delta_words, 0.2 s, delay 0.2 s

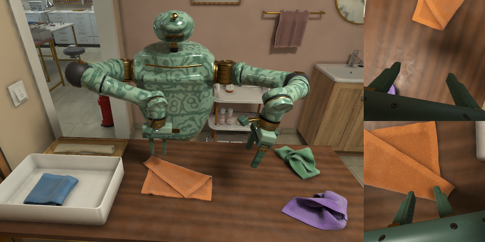R -95 595 755, 0 99 -12, -100 0 2, 36. L 239 518 640, -22 98 1, 5 0 100, 88. Base. Camera 686, 0 51 86, 100 0 0

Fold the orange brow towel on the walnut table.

R left 6 up 27 near 14 tipaway 6 ccw 11 open 3 L left 24 down 10 near 6 tipright 2 close 8 B500500500
